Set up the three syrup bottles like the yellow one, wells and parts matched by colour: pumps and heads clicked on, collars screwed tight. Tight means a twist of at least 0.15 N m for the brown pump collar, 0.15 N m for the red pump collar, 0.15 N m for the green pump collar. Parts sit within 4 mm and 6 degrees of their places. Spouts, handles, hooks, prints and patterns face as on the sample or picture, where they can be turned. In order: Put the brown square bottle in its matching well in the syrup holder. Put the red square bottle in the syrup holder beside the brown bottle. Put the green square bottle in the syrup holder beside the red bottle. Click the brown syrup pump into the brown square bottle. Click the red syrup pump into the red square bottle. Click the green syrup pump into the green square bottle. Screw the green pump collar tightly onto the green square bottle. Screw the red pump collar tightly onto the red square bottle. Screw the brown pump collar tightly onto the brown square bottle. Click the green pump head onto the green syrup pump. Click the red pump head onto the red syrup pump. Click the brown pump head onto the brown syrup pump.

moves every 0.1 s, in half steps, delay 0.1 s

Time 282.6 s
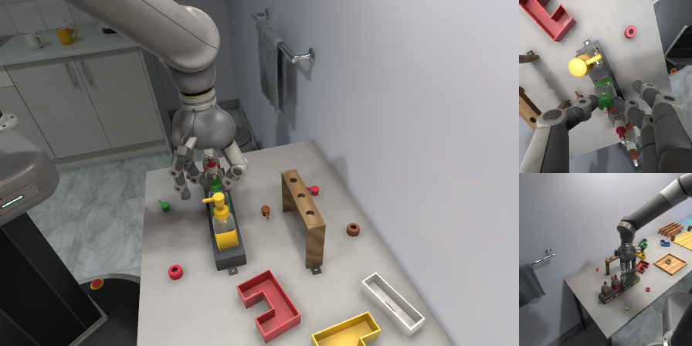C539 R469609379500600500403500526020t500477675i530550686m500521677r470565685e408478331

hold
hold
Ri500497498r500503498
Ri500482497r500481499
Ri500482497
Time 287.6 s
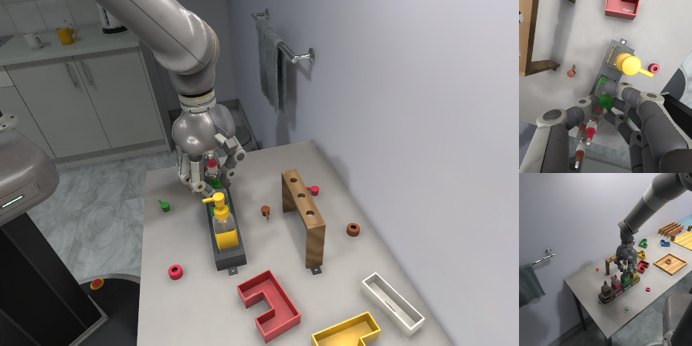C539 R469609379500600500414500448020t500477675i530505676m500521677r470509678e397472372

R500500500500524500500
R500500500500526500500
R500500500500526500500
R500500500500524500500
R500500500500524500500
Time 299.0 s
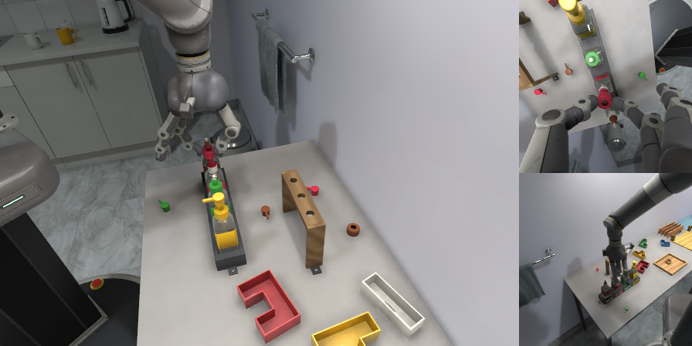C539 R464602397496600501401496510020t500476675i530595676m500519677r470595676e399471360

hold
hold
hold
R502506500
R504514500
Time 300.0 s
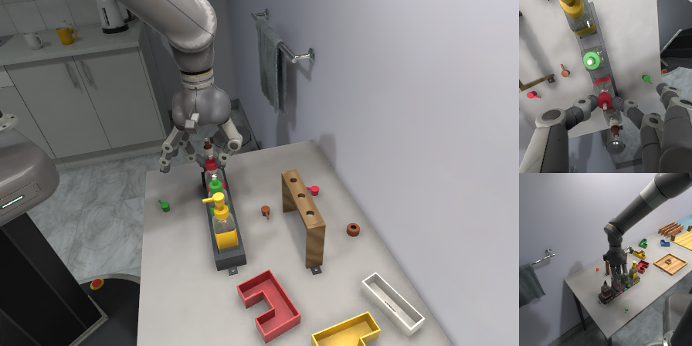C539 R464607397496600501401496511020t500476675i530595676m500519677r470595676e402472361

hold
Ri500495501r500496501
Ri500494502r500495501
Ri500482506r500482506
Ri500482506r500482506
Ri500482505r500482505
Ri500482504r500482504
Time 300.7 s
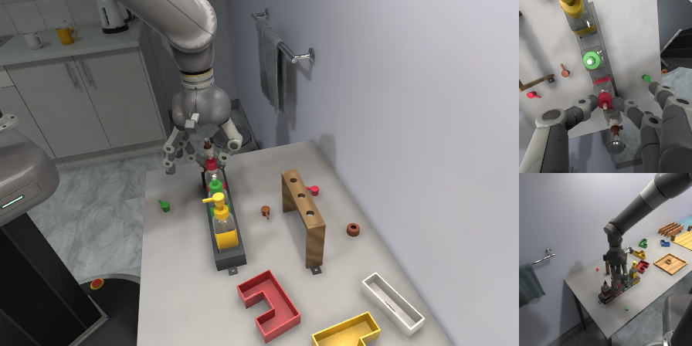C539 R464607397496600501401496511020t500476675i530580681m500519677r470580681e402472361

Ri500481503r500481503
Ri500481502r500481502
Ri500481501r500481501
Ri500481500r500481500
hold
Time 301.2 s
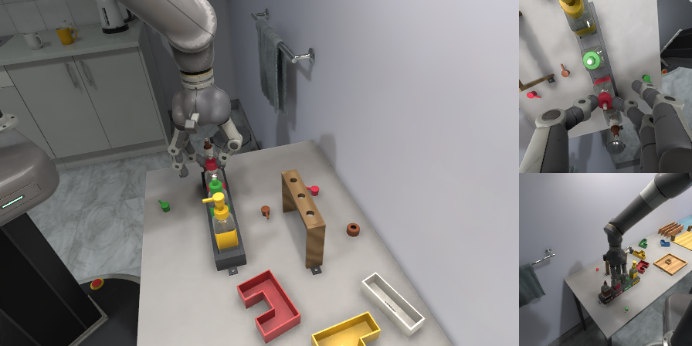C539 R464607397496600501401496511020t500476675i530552686m500519677r470553686e402472361

hold
Ri500497498r500496498
Ri500482497r500482497
Ri500482497r500482497
Ri500483496r500483496
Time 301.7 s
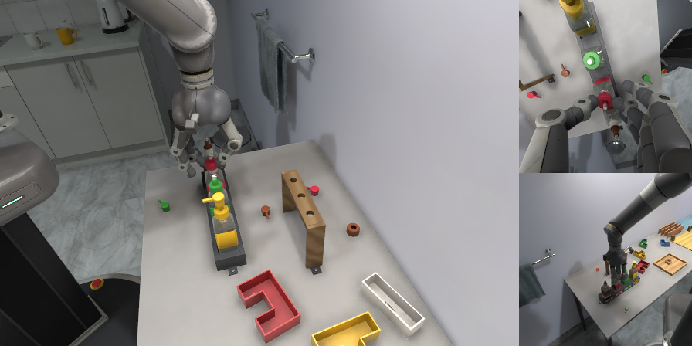C539 R464607397496600501401496511020t500476675i530531684m500519677r470531684e402472361

Ri500490497r500489496
Ri500493497r500493497
Ri500495497r500495498
hold
hold
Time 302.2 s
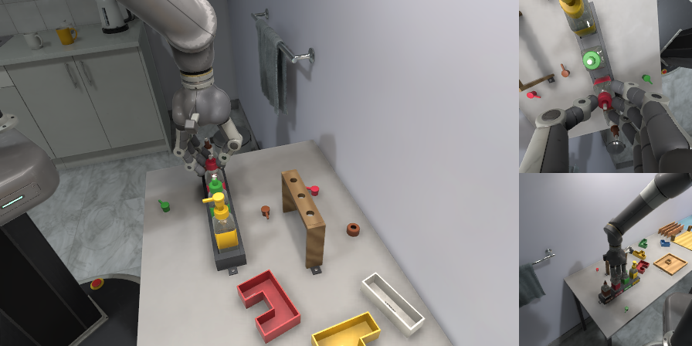C539 R464607397496600501401496511020t500476675i530516679m500519677r470516679e402472361

R500502500500544500500
R500502500500590500500e487496521
R500502498500604500500
R500502498500606500500
R500502498500606500500
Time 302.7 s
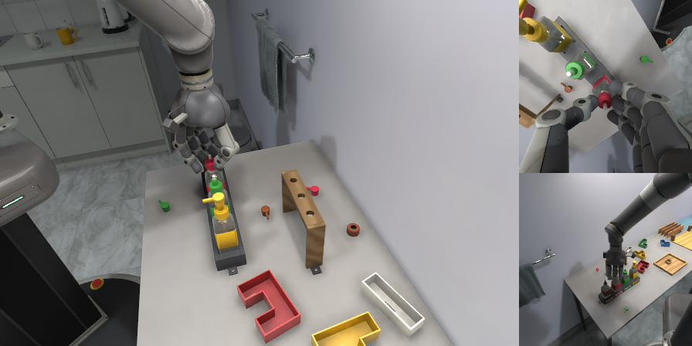C539 R464607397497600503427496568020t500476674i530514678m500520677r470515679e399472365

R498502498500604500500
R498502500500602500500e482494528
R498502500500602500500
R500502500500600500500
R498502498500600500500
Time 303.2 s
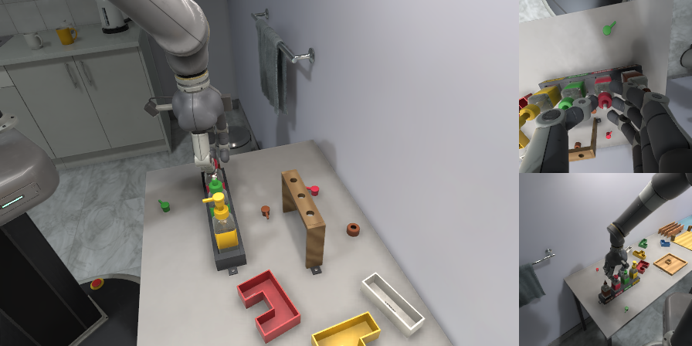C539 R464607397501600504519496598020t500476674i530514678m500520677r470515679e395470371

R498502500500600500500
R498502500498600500500
R500502500498600500500
R500502500500600500500e485506536
R498502500500602500500
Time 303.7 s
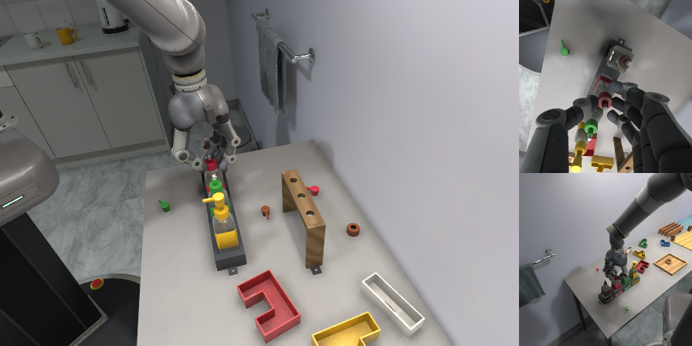C539 R464607397504600501592496540020t500476674i530514678m500520677r470515679e391471379

R498502502500604500500
R500502502500606500500
R500502500500604500500
R500502500500604500500e488514545
R500502500500606500500
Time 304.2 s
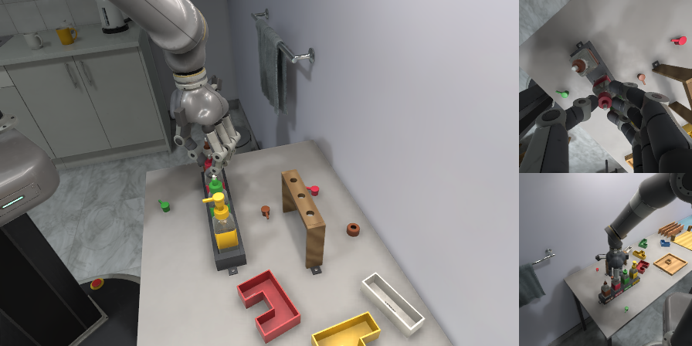C539 R464608397503600498582496443020t500476674i530514678m500520677r470515679e388474390

R500502502500606500500
R500502500500604500500
R500502500500604500500
R500502500500606500500e490528551
R500502500500606500500
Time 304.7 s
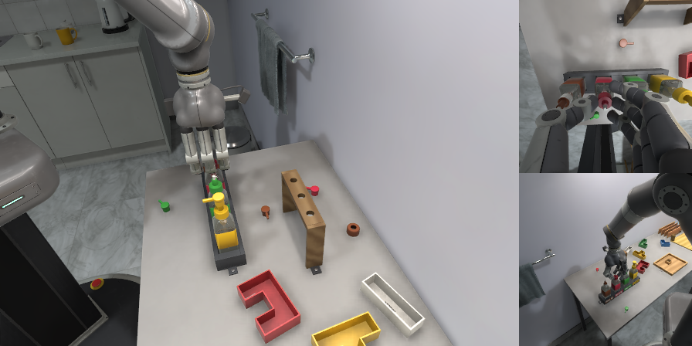C539 R464608397500600497494497400020t500476674i530514678m500520677r470515679e386480402

R502500500500604500500
R502500500500600500500
R500502500500592500500
R500502500500588500500e500518520
R500500498500586500500e503506504
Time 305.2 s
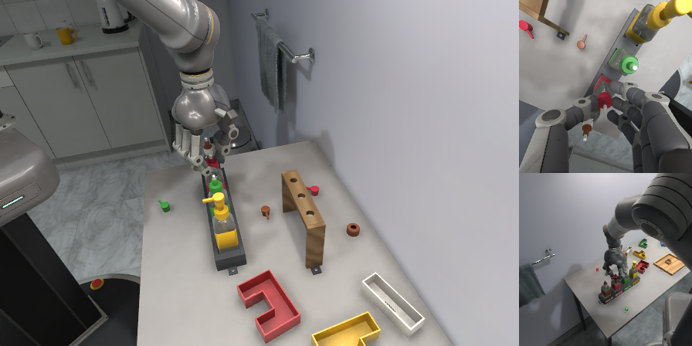C539 R464608397497600498415497448020t500476674i530514678m500520677r470515679e384487412

R500500498500584500500e504500500
R500502498500556500500
R500502498500522500500e502500496
R500500500
hold
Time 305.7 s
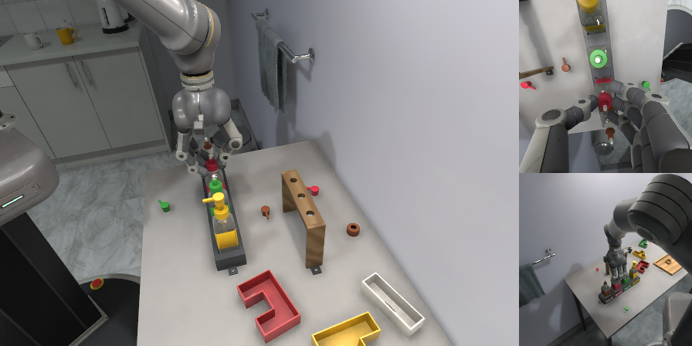C539 R464608397496600500400496497020t500476674i530514678m500520677r470515679e384487412

Rt500512495m500474488
Rt500488500m500508499
Rt500483499m500507498
Rt500483499m500507498
Rt500493500m500511501
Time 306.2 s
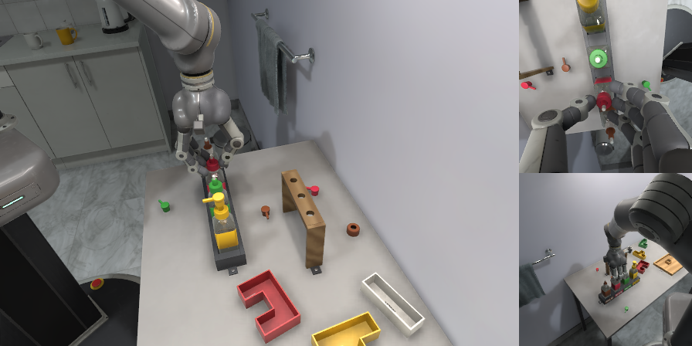C539 R464608397496600500400496496035t500466674i530514678m500524675r470515679e384487412

Rt500503501m500506502
Rt500507501
Rm500500502
Rt500504501
Rt500502501
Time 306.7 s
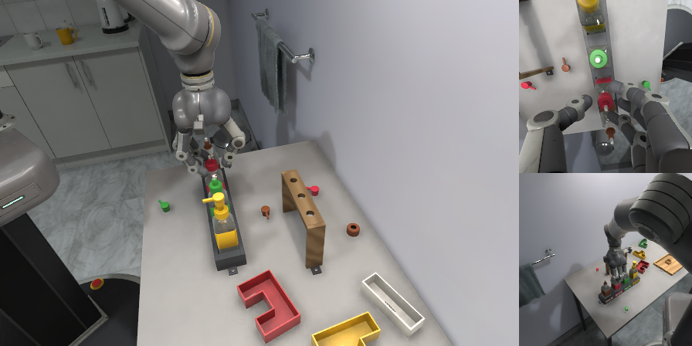C539 R464608397497600500400497496042t500466675i530514678m500531678r470515679e384487412

hold
hold
hold
R498502498500454500500e510476467
R500502500500408498500e518458440
R502498498502396498500
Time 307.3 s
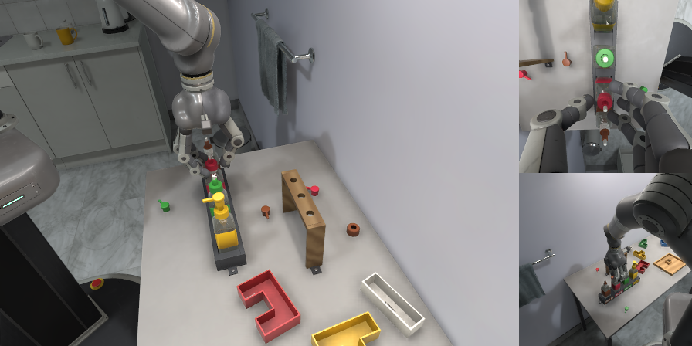C539 R464608397497600499408497462040t500468676i530514678m500531678r470515679e386482405

R500498500502396498500
R498500502502396498500
R498500500502396498500
R500500500502394498500
R500500500502396498500
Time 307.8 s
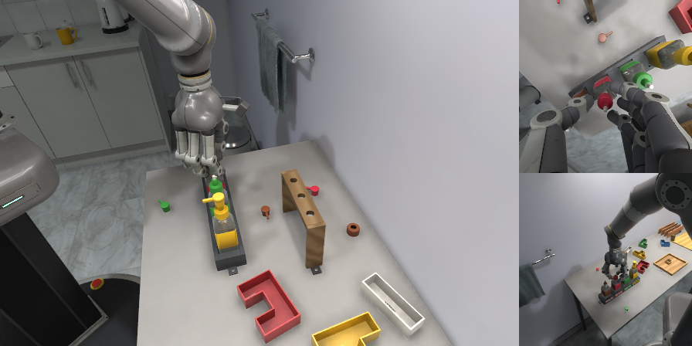C539 R464608397500600499485499401040t500468676i530514678m500531678r470515679e390475392

R500500500502396500500
R498500498502396500500
R500500500500396500500
R500500500500394500500
R500498500500394500500e509496475
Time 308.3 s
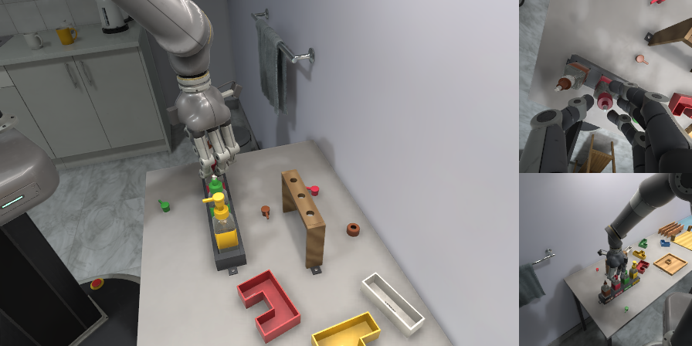C539 R464609397500600500576500435040t500468676i530514678m500531678r470515679e393473382

R500500498500396500500
R498500500500396500500
R500500500500396500500
R500500500500396500500
R500500500500396500500
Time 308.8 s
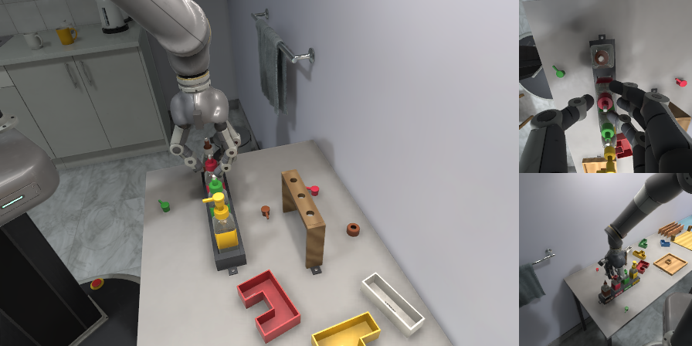C539 R464609397500600500595500531040t500468676i530514678m500531678r470515679e396472374

R500498500500394502500
R500498498500394502500e510500481
R500500498500396500500
R498502500500396500500
R500500500500396500500
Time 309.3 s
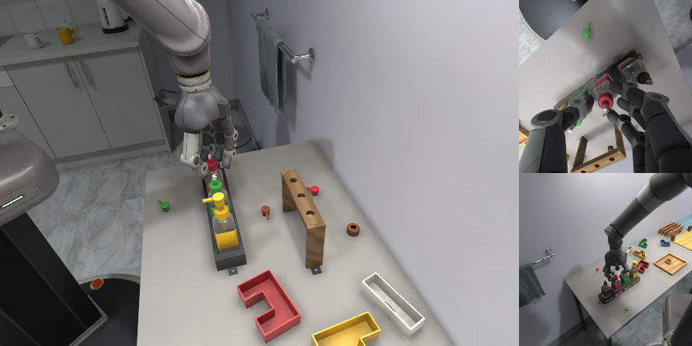C539 R464609397500600500533500595040t500468676i530514678m500531678r470515679e398471369

R500500500500396500500
R500500500500394500500
R500500500500394500500
R500500500500396500500e509504479
R500500500500396500500
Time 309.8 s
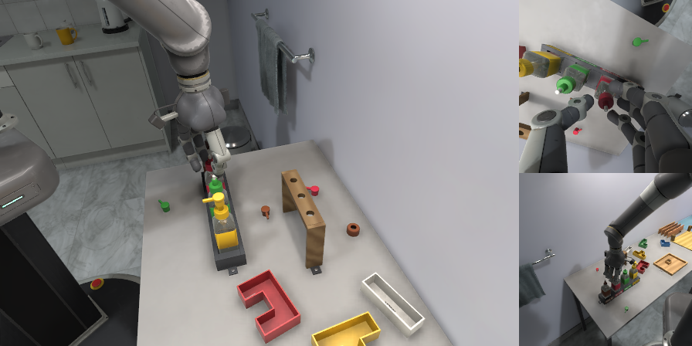C539 R464609397500600500436500577040t500468676i530514678m500531678r470515679e401472362

R500500500500396502500
R500500498500404502500
R500500500500440500500
hold
hold
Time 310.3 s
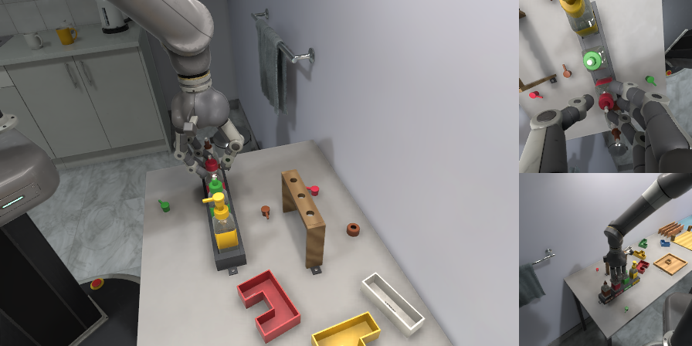C539 R464609397500600500400500510040t500468676i530514678m500531678r470515679e404473356

hold
Rt500504500i500541507m500496500r500541506
Rt500512500i500610479m500488500r500610478
Ri500603476m500488500
Rt500503499i500566472m500494498r500566472
Rt500511496i500516489m500481493r500516489
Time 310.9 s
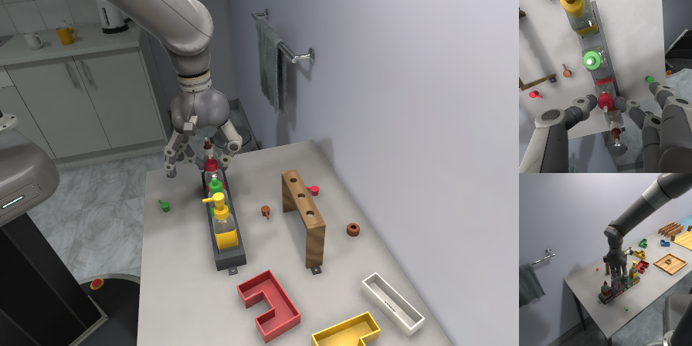C539 R464609397500600500401500510024t500476676i530613666m500523679r470613666e404473356

Rt500521490i500495504m500466483r500495504
Rt500528487i500493505m500460478r500492506
Ri500492506m500461479r500492506
Rt500528488i500492505m500460479r500492505
Ri500492505r500492505
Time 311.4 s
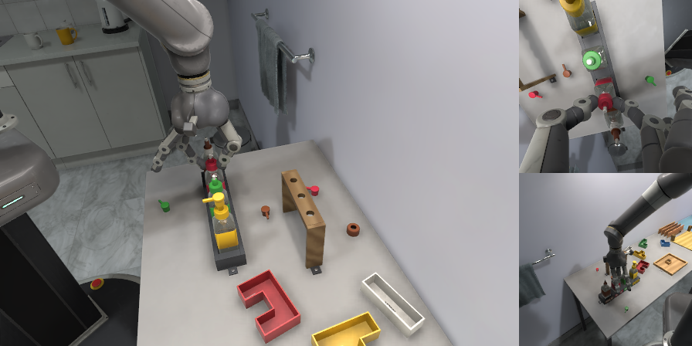C539 R464609397500600500401500510020t500477675i530613666m500520677r470613666e404473356

Ri500492505r500492505
Ri500492505r500492505
Rt500527488i500493504r500492504
Ri500492504r500492504
Ri500493504r500493504
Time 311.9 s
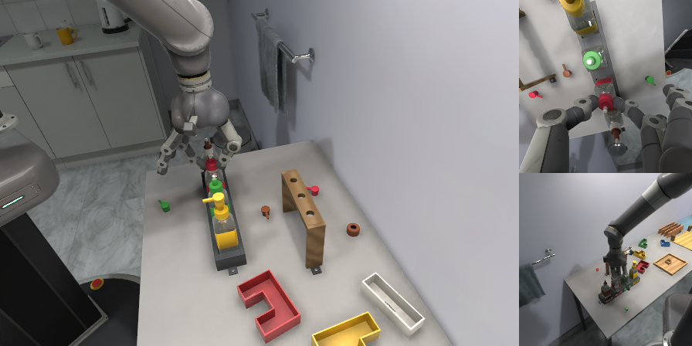C539 R464609397500600500401500510020t500477675i530601673m500521677r470601673e404473356

Ri500494503r500494503
Ri500494502r500494502
Ri500484506r500483506
Ri500482506r500482506
Ri500482506r500482505
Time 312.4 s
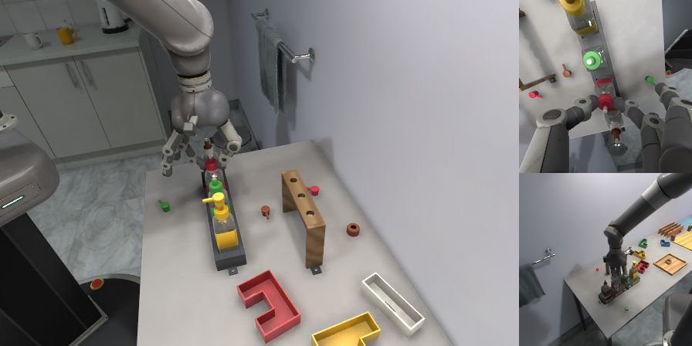C539 R464609397500600500401500510020t500477675i530590678m500521677r470590678e404473356

Ri500482504r500482504
Ri500482503r500482503
Ri500481503r500482502
Ri500481502r500482501
Ri500481501r500482501
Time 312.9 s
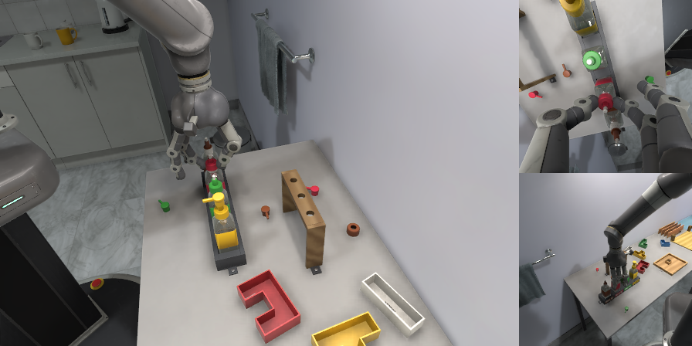C539 R464609397500600500401500510020t500477675i530562685m500521677r470561685e404473356

hold
hold
Ri500496498r500494498
Ri500482498r500482498
Ri500482498r500482498
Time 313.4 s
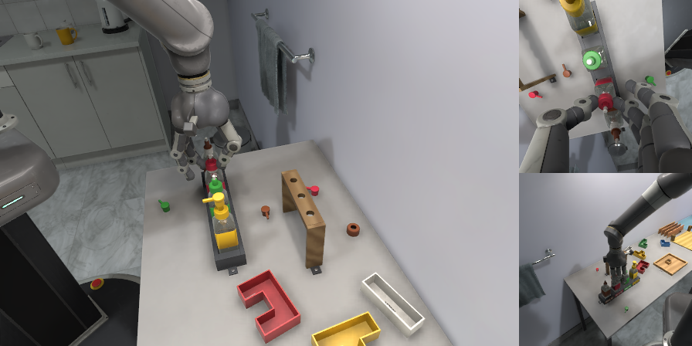C539 R464609397500600500401500510020t500477675i530541685m500521677r470541684e404473356

Ri500482497r500482497
Ri500488497r500487496
Ri500491497r500491497
Ri500493497r500493497
hold
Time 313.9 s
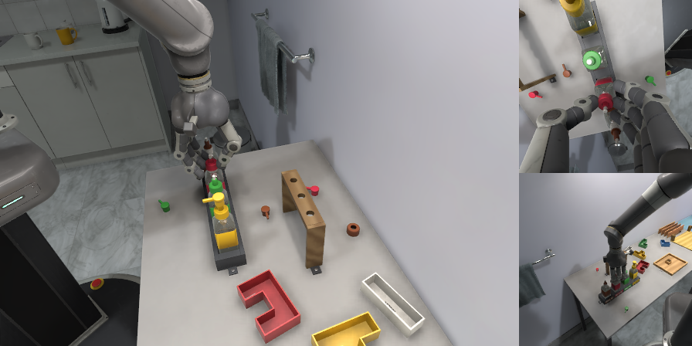C539 R464609397500600500401500510020t500477675i530519681m500521677r470518680e404473356

hold
R500500500500544500500
R500500500500590500500e487494527
R500500500500606498500
R500500500500606498500
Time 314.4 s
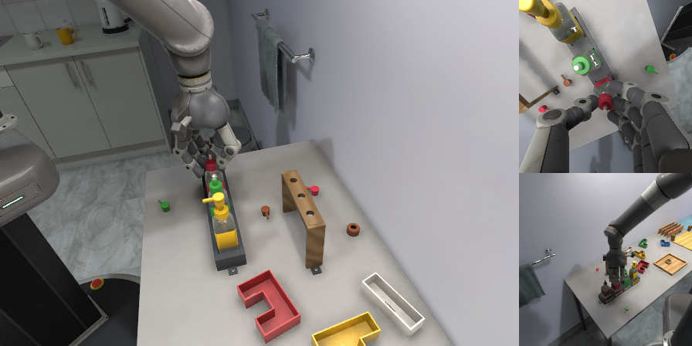C539 R464609397500600500415500552020t500477675i530516679m500521677r470515679e402472360

R500500498500606500500
R500500498500606500500
R500500500500606500500
R498498500500606500500
R500498498500606500500e488498531
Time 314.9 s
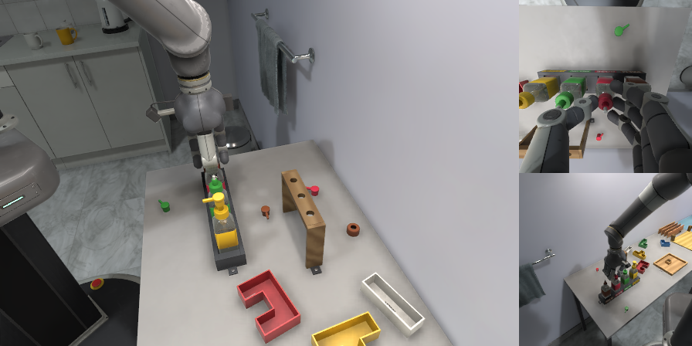C539 R464609397500600500501500600020t500477675i530516679m500521677r470515679e399472366

R500500500500606500500
R500500500500606500500
R498500498500606500500
R498500500500606500500
R500500502500606502500
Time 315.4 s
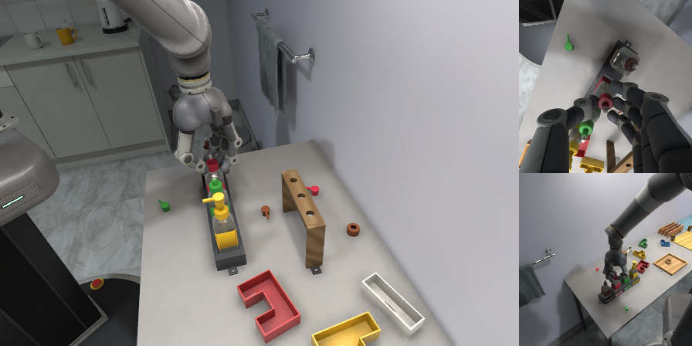C539 R464609397500600501587499550020t500477675i530516679m500521677r470515679e396472374

R500500500500606502500
R500500498498606500500e486504533
R498498500498606500500
R498500502500604500500
R500500500500606500500
